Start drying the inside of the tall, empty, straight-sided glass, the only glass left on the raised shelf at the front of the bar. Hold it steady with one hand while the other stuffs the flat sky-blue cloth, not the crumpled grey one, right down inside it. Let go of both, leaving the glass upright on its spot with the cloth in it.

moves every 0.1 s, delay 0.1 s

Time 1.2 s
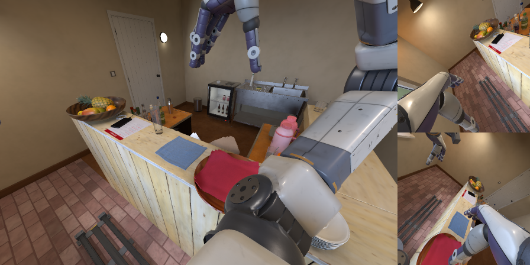C533 R511508315500600500416500554096t515488623i521606624m504606625r487607622l472604602e591516313 L416523297500600500584500445096t515512623i521394624m504394625r487393622l472396602e411501208 E443533

hold
B501500498
B504500493
B508500486
B513500479
B518500472
B523501465
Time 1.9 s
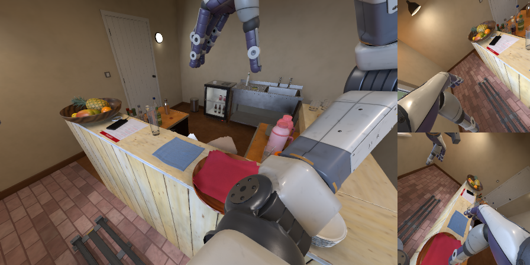C533 R511508315500600500416500554096t515488623i521606624m504606625r487607622l472604602e590517314 L416523297500600501584500445096t515512623i521394624m504394625r487393622l472396602e411501209 E443533

B527502458
B531503453
B536505446
B541507441
B546509436
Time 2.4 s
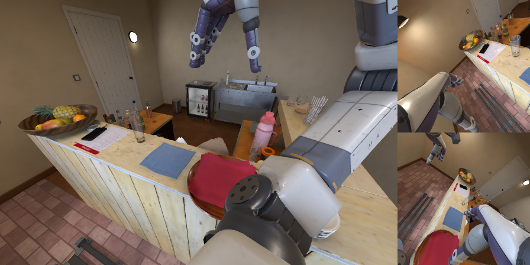C533 R511508315500600500416500554096t515488623i521606624m504606625r487607622l472604602e590517314 L416523297500600500584500445096t515512623i521394624m504394625r487393622l472396602e411501208 E443533

B550512431
B552516428
B556520424
B559525420
B560530418
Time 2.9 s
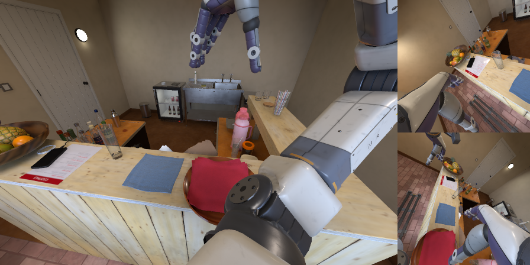C533 R511508315500600500416500554096t515488623i521606624m504606625r487607622l472604602e591517313 L416523297500600500584500445096t515512623i521394624m504394625r487393622l472396602e411501208 E443533

B559534416
B559539414
B557543414
B555547414
B551550415
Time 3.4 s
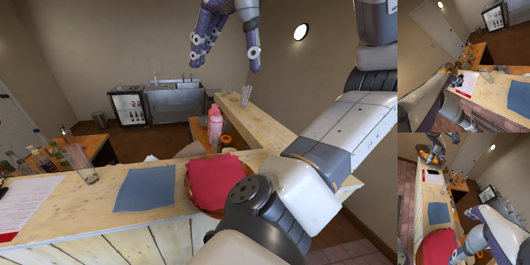C533 R511508315500600500416500554096t515488623i521606624m504606625r487607622l472604602e591517313 L416523297500600500584500445096t515512623i521394624m504394625r487393622l472396602e411501208 E443533

B546552416
B542553417
B538554418
B532553422
B527551425
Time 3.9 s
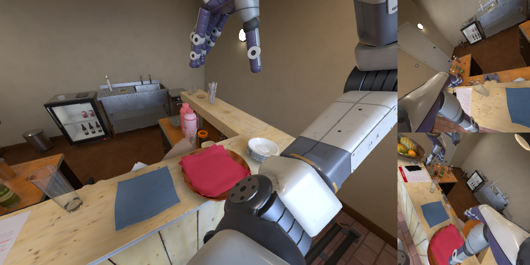C533 R511508315500600500416500554096t515488623i521606624m504606625r487607622l472604602e591517314 L416523297500600500584500445096t515512623i521394624m504394625r487393622l472396602e412501208 E443533

B522549429
B518547433
B515543437
B511538443
B507534449
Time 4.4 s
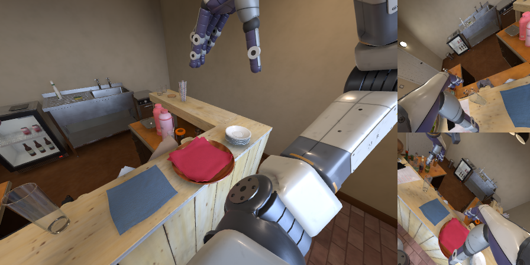C533 R511508315500600500416500554096t515488623i521606624m504606625r487607622l472604602e591517314 L416523297500600500584500445096t515512623i521394624m504394625r487393622l472396602e411501209 E443533

B505530455
B504525461
B503521467
B501516474
B500512481
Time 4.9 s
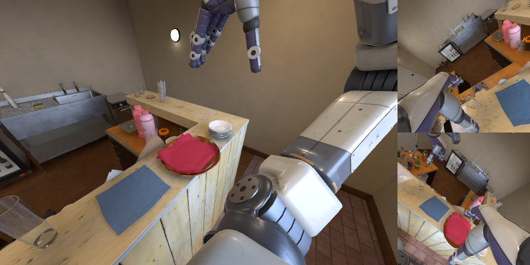C533 R511508315500600500416500554096t515488623i521606624m504606625r487607622l472604602e591517314 L416523297500600500584500445096t515512623i521394624m504394625r487393622l472396602e411501209 E443533

B501507488
hold
hold
hold
hold
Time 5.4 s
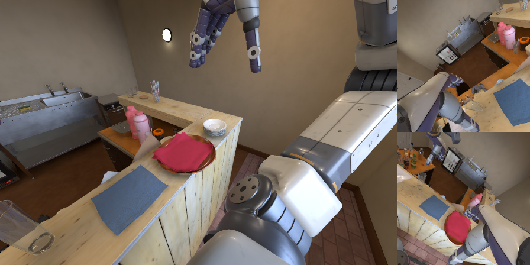C533 R511508315500600500416500554096t515488623i521606624m504606625r487607622l472604602e591517314 L416523297500600500584500445096t515512623i521394624m504394625r487393622l472396602e412501208 E443533

hold
hold
hold
hold
hold
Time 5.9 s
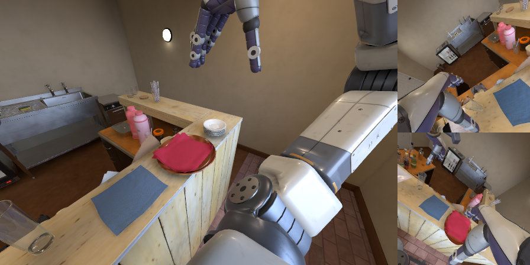C533 R511508315500600500416500554096t515488623i521606624m504606625r487607622l472604602e591517314 L416523297500600500584500445096t515512623i521394624m504394625r487393622l472396602e411501208 E443533

hold
hold
E502500
E516503
E544507
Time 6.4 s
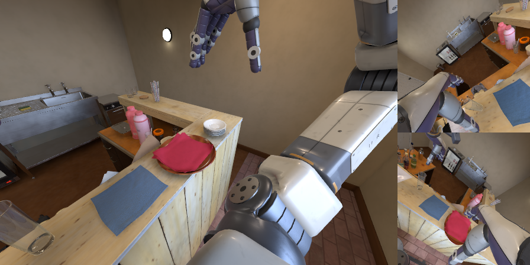C533 R512508315500600500416500554096t515488623i521606624m504606625r487607622l472604602e591516313 L416523297500600500584500445096t515512623i521394624m504394625r487393622l472396602e411501208 E443533

E578512
E609517
E631520
E640521
E636521
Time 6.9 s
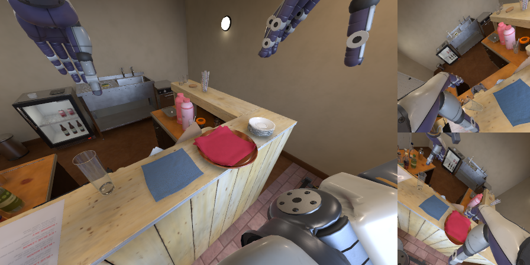C537 R546507304500600500445500583096t515488623i521606624m504606625r487607622l472604602e618515271 L451521326500600500555500417096t515512623i521394624m504394625r487393622l472396602e412499246 E467537

E618518
E588514
E553508
hold
hold
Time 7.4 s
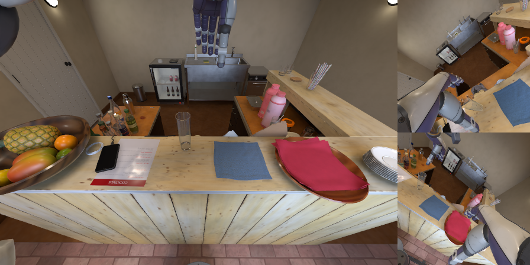C542 R580505269500600500498500600096t515488623i521606624m504606625r487607622l472604602e624513202 L512519338501600500502500400096t515512623i521394624m504394625r487393622l472396602e436497291 E499542

hold
hold
hold
hold
hold
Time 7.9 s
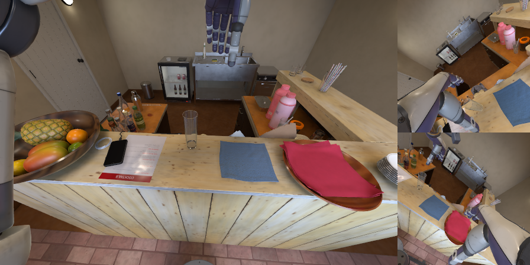C542 R582504264500600500503500600096t515488623i521606624m504606625r487607622l472604602e622513196 L518519337501600500496500400096t515512623i521394624m504394625r487393622l472396602e439497295 E502542

Ri499500500m500491500r500498500
Ri497500500m500470494r500475500l501490505
Ri495500500m501447474r501445484l504460505
Ri495500500m502449453r502441459l507438484
Rm502470457r502461446l506448457
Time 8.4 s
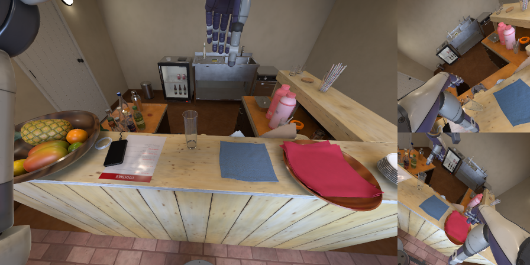C542 R582504264500600500503500600087t515488623i518605624m504574618r488579621l473590608e622513196 L518519337501600500496500400096t515512623i521394624m504394625r487393622l472396602e439497295 E502542

Rr502487462l503475456
Rl500497473
Rm500499498r500500496l500500493
Rr500500498l501500498
R503503504500499503500t500509502i500485502l501500497 L495503501500500497500
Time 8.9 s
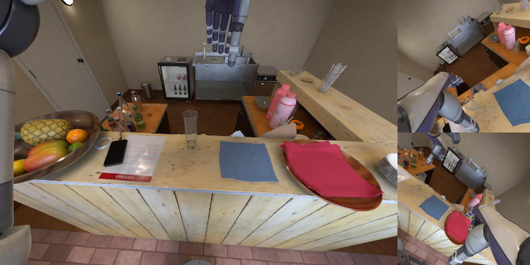C542 R582504264500600500503500600072t515488623i515605624m506544575r490540567l478539562e622513196 L518519337501600500496500400096t515512623i521394624m504394625r487393622l472396602e439497295 E502542

R512511513500497509500t500512502i500484502 L483511503500500490500
R520520523500495515500t500512501i500485501 L472518505500499484500
R522525531500495517500t500511500i500489500 L466522507499499481500
R521527535500496517500t500509500i500489500 L465523507499499480500
R519529536499498516500t500510500i500489500 L465523506499500479500e438535497
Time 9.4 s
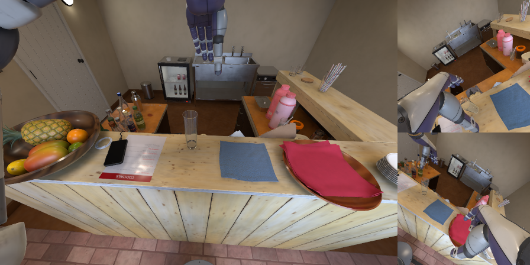C542 R588511272484599500498500600048t515502625i515587626m506543575r490540566l479539559e631524203 L510525338518598500497501400096t515512623i521394624m504394625r487393622l472396602e423504298 E502542

R517531537498500514500t500510500i500489500 L465523504500500479500
R513533538497501511500t500509500i500495500 L466523504500499480500
R509535540496503509500t500509500i500494500 L466523504500499481500
R504536542496504508500t500509500 L466523506499499481500
R501534540496504506500t500501499i500495499 L469522506499500481500
